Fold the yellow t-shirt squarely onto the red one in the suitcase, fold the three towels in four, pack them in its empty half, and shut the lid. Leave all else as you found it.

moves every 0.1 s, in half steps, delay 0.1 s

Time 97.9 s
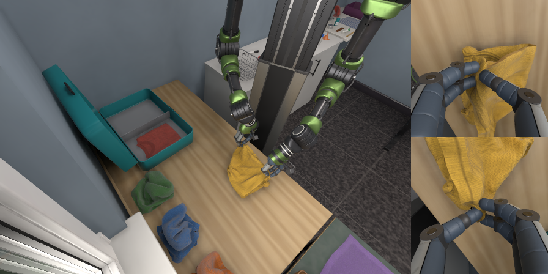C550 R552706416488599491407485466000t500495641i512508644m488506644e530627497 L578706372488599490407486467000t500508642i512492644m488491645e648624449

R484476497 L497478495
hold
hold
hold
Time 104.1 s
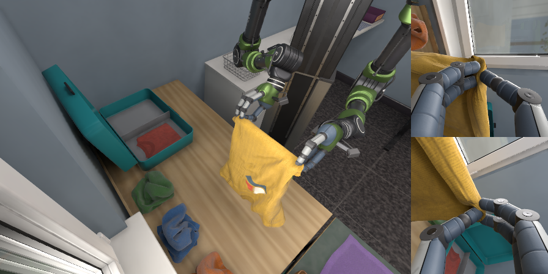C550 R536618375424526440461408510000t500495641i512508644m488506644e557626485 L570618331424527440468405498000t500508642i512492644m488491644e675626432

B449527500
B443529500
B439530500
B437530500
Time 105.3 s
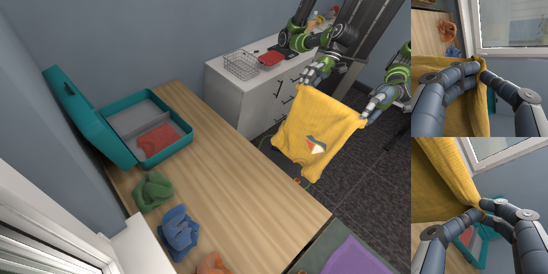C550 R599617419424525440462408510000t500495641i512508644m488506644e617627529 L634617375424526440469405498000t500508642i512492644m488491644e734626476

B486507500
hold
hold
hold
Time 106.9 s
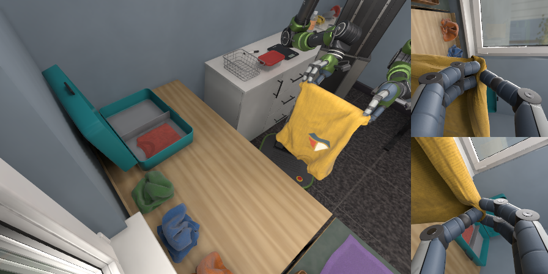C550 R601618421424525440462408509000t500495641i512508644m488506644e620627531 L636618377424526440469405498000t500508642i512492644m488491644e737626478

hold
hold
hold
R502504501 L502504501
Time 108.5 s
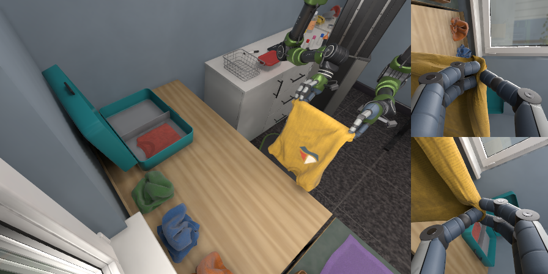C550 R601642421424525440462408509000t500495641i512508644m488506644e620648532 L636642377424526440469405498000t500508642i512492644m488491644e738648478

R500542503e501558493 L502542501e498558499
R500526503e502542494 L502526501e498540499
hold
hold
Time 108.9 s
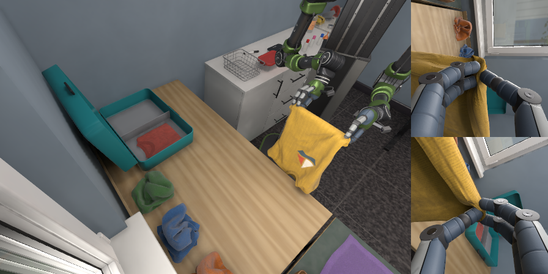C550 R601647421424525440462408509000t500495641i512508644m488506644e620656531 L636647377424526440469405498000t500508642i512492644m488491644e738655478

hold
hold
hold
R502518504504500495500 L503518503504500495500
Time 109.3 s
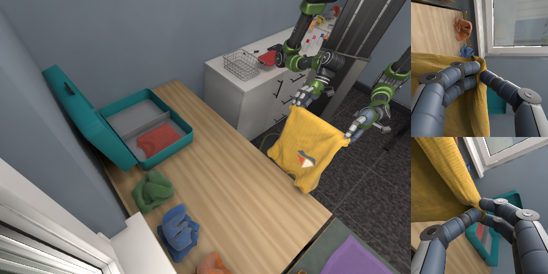C550 R601647421424525440462408509000t500495641i512508644m488506644e620656531 L636647377424526440469405498000t500508642i512492644m488491644e738655478

R502538504508500491500 L503538503508500491500
R503560505515500483500 L505560504515500483500
R505572507518500476500 L505572504517500478500
R503582508522500472500 L506582505521500473500
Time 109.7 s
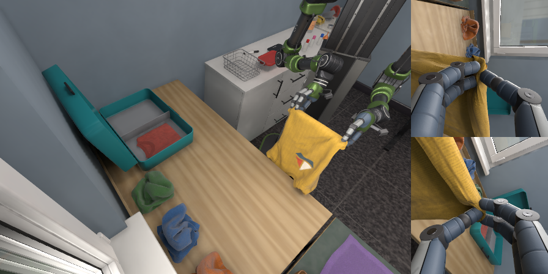C550 R602655421426534442455411504000t500495641i512508644m488506644e621656531 L636655377426535442462408492000t500508642i512492644m488491644e738655478

R502588507524500470500 L506588502522500472500
R500592506525500469500 L506590502524500470500
R500594503525500469500 L503592500524500470500
R499596502525500469500 L501594498525500469500
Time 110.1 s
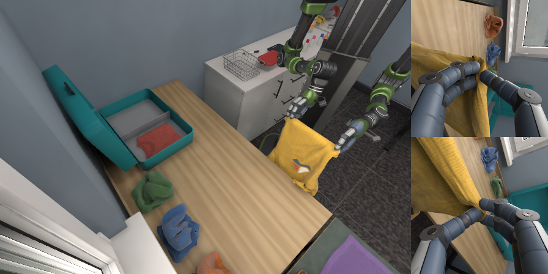C550 R602669422433553447442419493000t500495641i512508644m488506644e623656530 L637669378433553448448417482000t500508642i512492644m488491644e737656478

R497596500525500469500 L497594497525500469500
R494596498525500469500 L495596496525498469500
R491594495525500469500 L491594492525498469500
R485592490525500469500 L486592488525500469500
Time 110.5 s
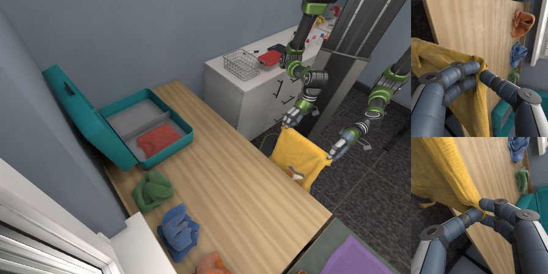C550 R601685422443570456429432483000t500495641i512508644m488506644e626657526 L636685377444570456435429471000t500508642i512492644m488491644e734657473

R481590486523500467500 L482590484524500470500
R472588481522500469500 L476588479524500470500
R467586477522500472500 L469584475522500472500
R461580471521500473500 L461578471521500473500
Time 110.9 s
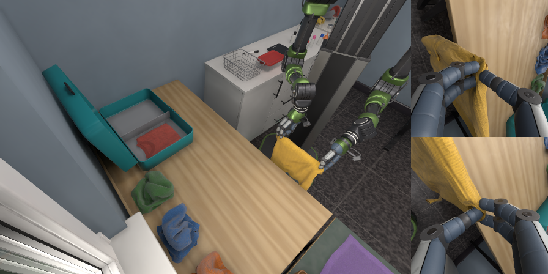C550 R598699419456583465419447475000t500495641i512508644m488506644e626658517 L633699374456583466425445463000t500508642i512492644m488491644e728658465

R454574467520500475500 L455572466520500475500t500476485
R446564461517500478500 L448564459517500478500
R440556456514500481500m500482490 L442554454514500481500
R434546450512500484500 L434544450512500484500
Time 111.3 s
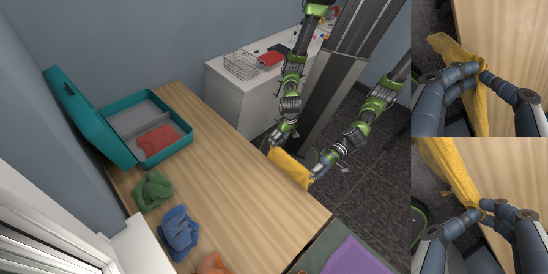C550 R591710413467591474413460471000t500495641i512508644m488506644e622658504 L626711369467591474419459458000t500507642i512491644m488491644e717658453

R431538448510500485500 L431536448510500485500
R430530446511500488500 L430528446511500488500
R431522448511500488500 L433520446511500488500
R437514453509500489500 L439514451509500489500
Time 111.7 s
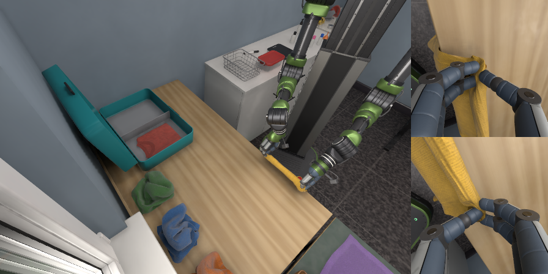C550 R580716405474594480410469469000t500495641i512508644m488506644e615656489 L615716360474594480416468456000t500507642i512491644m488491645e704654440

R445508460508500491500 L446508458508500491500
R463504473 L464502474
hold
L494496498
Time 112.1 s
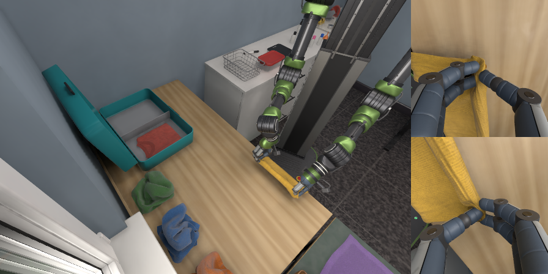C550 R573718399478596483409474468000t500495641i512508644m488506644e609652480 L608718355478596483415473454000t500507642i512491644m488491645e695650432

hold
hold
hold
hold
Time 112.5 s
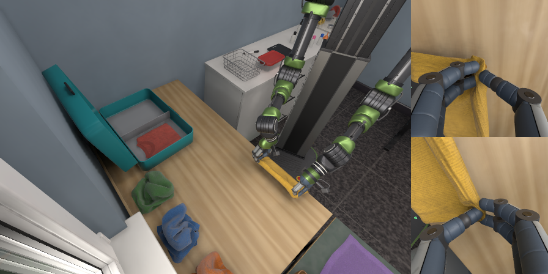C550 R573718399478596483409473468000t500495641i512508644m488506644e609652480 L608718355478596483415473454000t500507642i512491644m488491645e695650432

hold
hold
hold
hold
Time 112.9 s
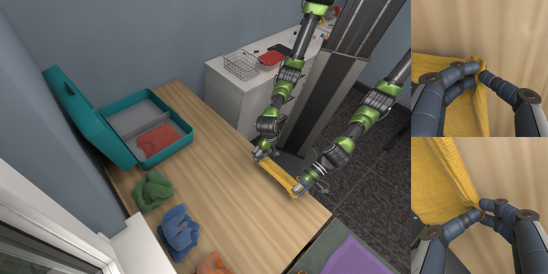C550 R573718399478596483409473468000t500495641i512508644m488506644e609652479 L608718355478596483415473454000t500507642i512491644m488491645e695650432

hold
hold
hold
hold
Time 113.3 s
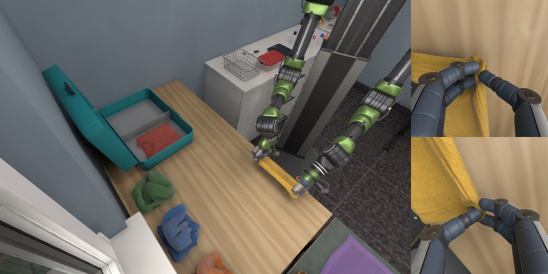C550 R573718399478596483409473468000t500495641i512508644m488506644e609652479 L608718355478596483415473454000t500507642i512491644m488491645e695650432

hold
hold
hold
hold
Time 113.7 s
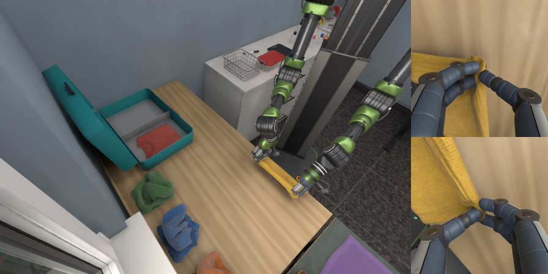C550 R573718399478596483409473468000t500495641i512508644m488506644e609652479 L608718355478596483415473454000t500507642i512491644m488491645e695650432

hold
hold
hold
hold
hold
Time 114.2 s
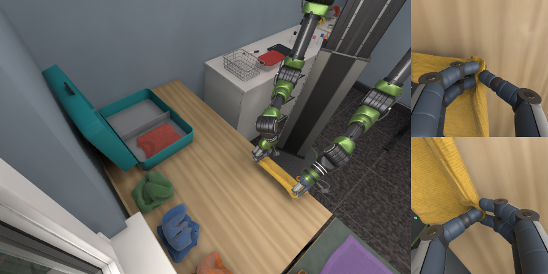C550 R573718399478596483409473468000t500495641i512508644m488506644e609652479 L608718355478596483415473454000t500507642i512491644m488491645e695650432

hold
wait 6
B502499500
B508496500
B516493500
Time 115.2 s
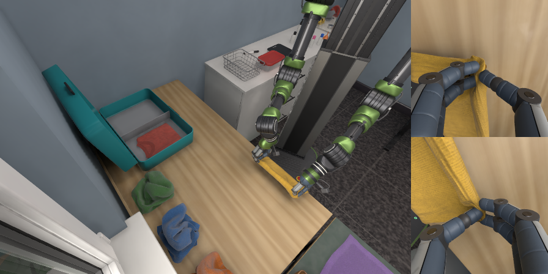C550 R572717399478596483409473468000t500495641i512508644m488506644e608652479 L607717354478596483415473454000t500507642i512491644m488491645e694650431

B525489500
B533485500
B540481500
B545479500
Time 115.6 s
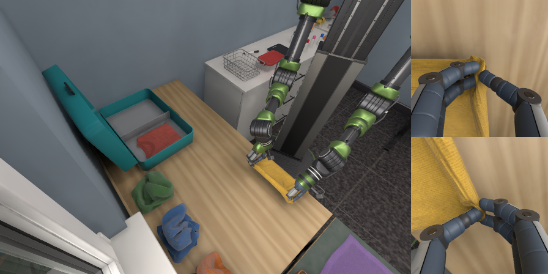C550 R561718390478596483409473468000t500495641i512508644m488506644e597652470 L597718346478596483415473454000t500507642i512491644m488491645e683650423

B550477500
B554475500
B557474500
L500498500 B558473500
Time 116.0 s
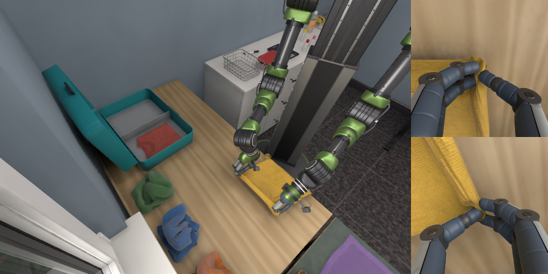C550 R542718375478596483409473468000t500496641i512508644m488506644e578652456 L578718331478596483415473454000t500507642i512491644m488491645e665650408

B559473499
B558474499
B555475500
B551477500
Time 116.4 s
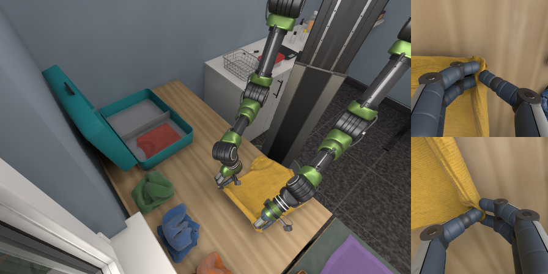C550 R521718359478596483409474468000t500496641i512508644m488506644e558652440 L557718315478596483415473454000t500507642i512491644m488491645e644650392

B546479500
B541481500
B534484500
B527488500
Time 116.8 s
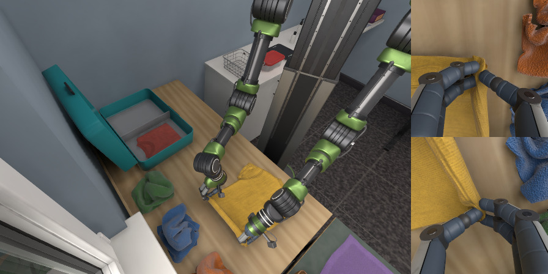C550 R507718348478596483409474468000t500496641i512508644m488506644e543652428 L542718303478596483415473454000t500507642i512491644m488491645e629650381

B518492500
B510495500
hold
hold
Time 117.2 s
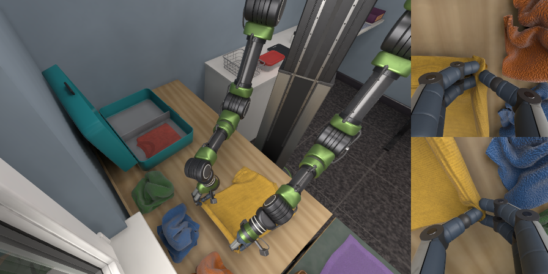C550 R502718344478596483409474468000t500496641i512508644m488506644e539652425 L537718300478596483415473455000t500507642i512491644m488491645e625650377

hold
hold
hold
hold
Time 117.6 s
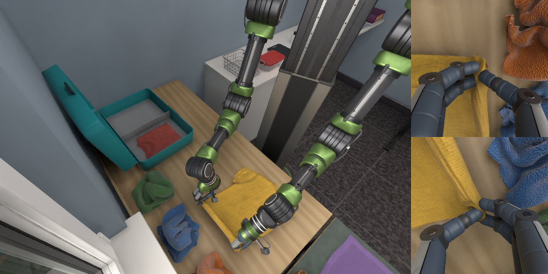C550 R503718345478596483409473468000t500496641i512508644m488506644e539652425 L538718300478596483415473455000t500507642i512491644m488491645e625650377

hold
hold
hold
hold
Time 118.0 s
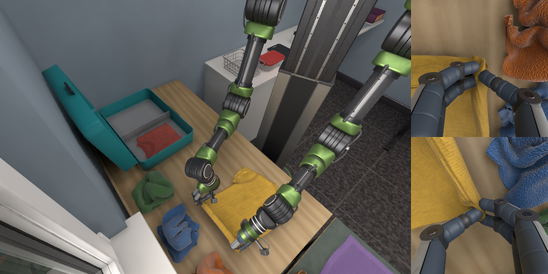C550 R502718344478596483409473468000t500496641i512508644m488506644e539652425 L538718300478596483415473455000t500507642i512491644m488491645e625650377

L502498501
hold
R500502500 L500500500
R500506500499500502500 L498504499499500502500
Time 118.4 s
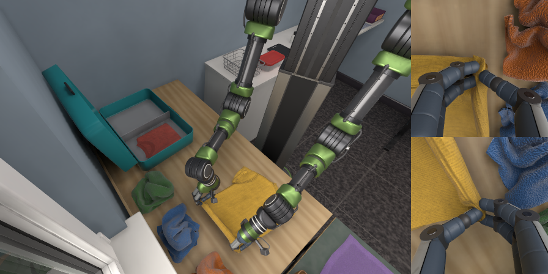C550 R502718344478596483409473468000t500496641i512508644m488506644e539652425 L538718300478596483415473455000t500507642i512491644m488491645e625650377

R498514499497502503500 L495510496497500503500
R497520497493502505500 L493516496495500506500
R497524497493504505500 L491520495493500508500
R496526499492504506500 L491522495493500508500
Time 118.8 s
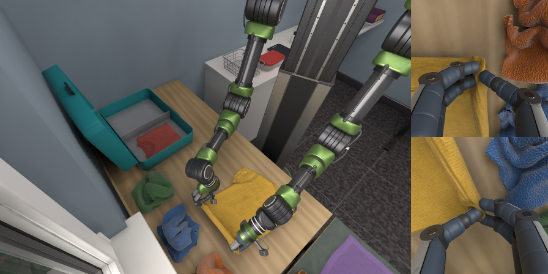C550 R502721344476595481409471469000t500496641i512508644m488506644e539652425 L536720299476595482416470455000t500507642i512491644m488491645e624649376

R496524499493504505500t500519489i500483492m500485493 L492520493493500508500t500479488i500519491m500518491
R497522500495502506500t500514493i500487495m500490496 L494518495t500481489i500517492m500516492
R498518499t500512494i500489495m500491496 L497516497t500482491i500516493m500515493
R500514500499500502500t500504498i500495498m500497499 L498512499t500491496i500508497m500508497
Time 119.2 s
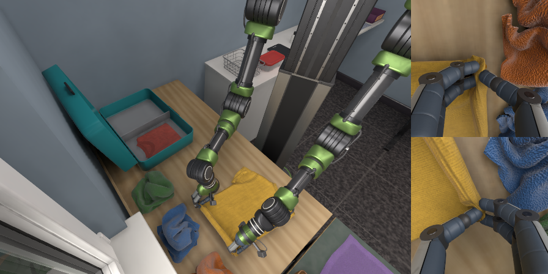C550 R501724343473594479410468472000t500495642i512508645m488506644e540653426 L535724298473594479417467456000t500507642i512491645m488491645e623649375

R500510500t500491502i500506501m500508501 L500508500t500505502i500496501m500496501
Rt500486504i500510502m500511503 L498504499t500511504i500491502m500492502
R498504499t500484504i500512502m500514502 L497502497t500514504i500489502m500489502
R495502496t500490503m500509502 L493500496t500512502
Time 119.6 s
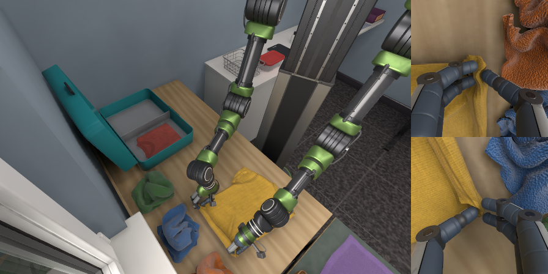C550 R501726343473594479410468472014t500484645i512515646m488515646e539652426 L535725298473594479417466456014t500516645i512485646m488485646e622648375

R491502492497502500500t500496501i500504501 L488500495t500505500i500496500m500495500
R487500491497504500500i500501500m500501500 L484500491t500501500m500499500
R484498488498506499500 L481500488t500498500
R481498488498506499500 L476498485
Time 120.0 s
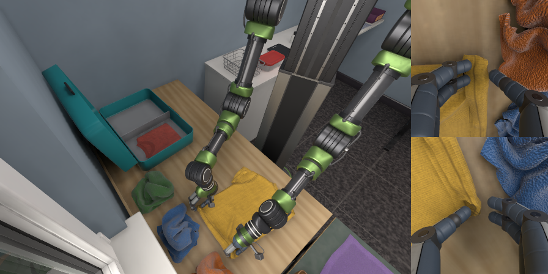C550 R499726342473594478409468474023t500480646i512519647m488519647e538652424 L532725296473594479417466456023t500521646i512481646m488481646e619646372

R479498487498508499500 L475498486t500499500
R478496486 L473494485
R478494486497506500500 L475492486499500502500
R481492486495506503500 L475490486496500505500
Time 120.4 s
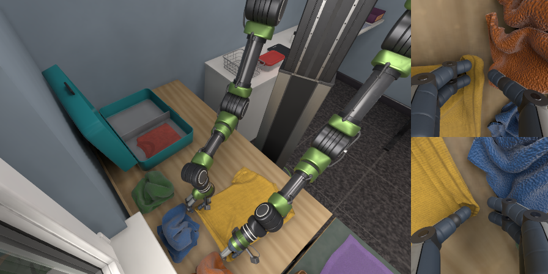C550 R495726339473594479408468477022t500480646i512519646m488519647e536650421 L528725294473594479417466456022t500520646i512481646m488481647e614642368

R482490487492506506500 L477486487493500508500
R482486487489506509500 L481486488491500511500
R482484490489504509500 L484482488489500512500
R485486492489504509500 L488484492491500511500
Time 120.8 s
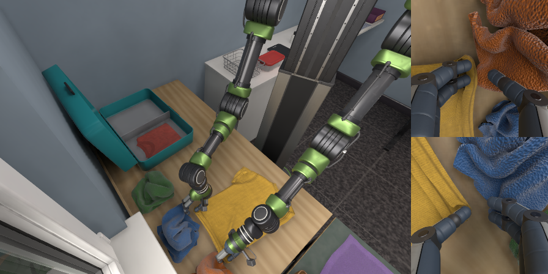C550 R492724337469592475409464482022t500480646i512519646m488519647e535650422 L524724291469592475419461457022t500520646i512481646m488481647e612640366

R490488494 L490486494
R494492498496502505500
hold
R500498500 L502494501
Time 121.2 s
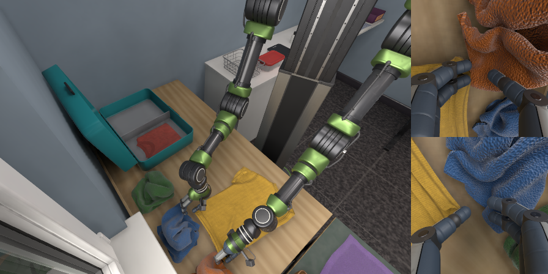C550 R490723336466590473409461484022t500480646i512519646m488519647e536650422 L522723290466590473420457458022t500520646i512481646m488481647e611639365

hold
hold
hold
hold
hold
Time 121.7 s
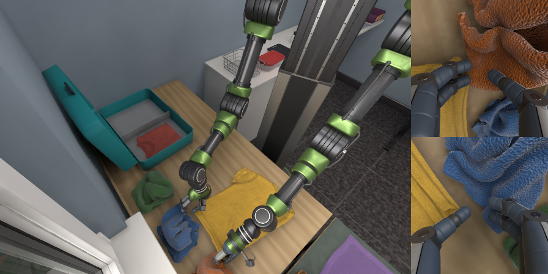C550 R490723336466590473409461484022t500480646i512519646m488519647e536650422 L522722290466590473420457458022t500520646i512481646m488481647e611639365

hold
R503498503
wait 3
R505482504500502497500 L505478507499502502500
R508468507501504496500 L511462512497504500500
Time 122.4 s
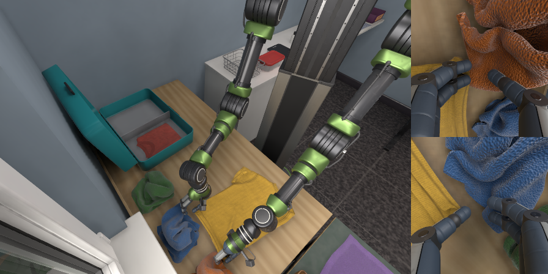C550 R490723336466590473409461484022t500480646i512519646m488519647e536651423 L522722290466590473420457459022t500520646i512481646m488481647e612639366

R512456511501510493500 L521446518498512496500
R516454512501518487500 L533440526498518490500
R518456513500526484500 L543442535498526485500
R518460513499534480500 L554448545500532479500
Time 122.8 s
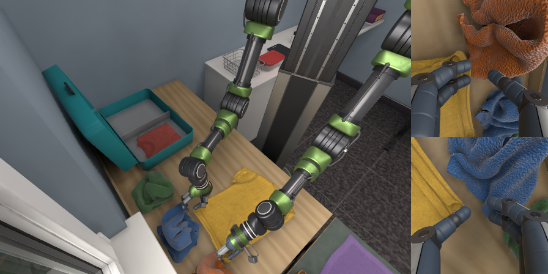C550 R492716338469592476406466491022t500480646i512519646m488519647e537651424 L526713293467591474415459466022t500520646i512481646m488481647e619646372

R518468516499536480500 L561456551500538476500
R518474516497540479500 L566462555500540473500
R518480516499540480500 L568472562500540476500
R519484514500542482500 L570480566503540479500
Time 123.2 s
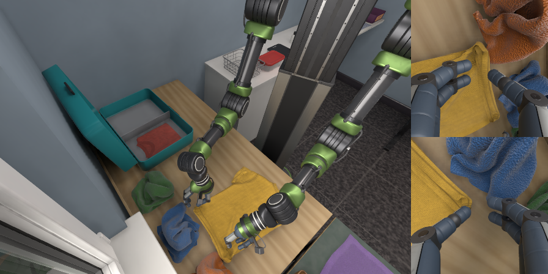C550 R495712340475595481403477512022t500480646i512519646m488519647e537652427 L536707302475595480405472485022t500520646i512481646m488481647e627651378

R518490513503542481500 L573488569506538481500
R518494513503542481500 L574492570506538481500
R517496515503542481500 L574496570505536483500
R517496515503542481500 L574498573505536483500
